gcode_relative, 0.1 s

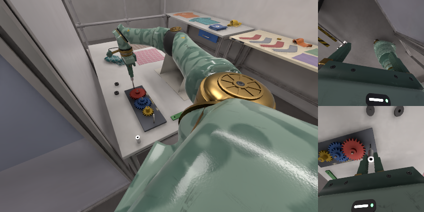R 538 -534 986, -1 -1 -100, 82 -57 0, 17. L 410 389 1099, 0 -1 -100, 0 -100 1, 110. Base. Head -62 48. Camera 100 -69 1382, 31 -59 -74, -88 -47 0

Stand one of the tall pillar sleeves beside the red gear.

T1 G91 G1 X-0.5 Y0.1 Z-1.8 A0.0 B0.0 C0.0 S8.8
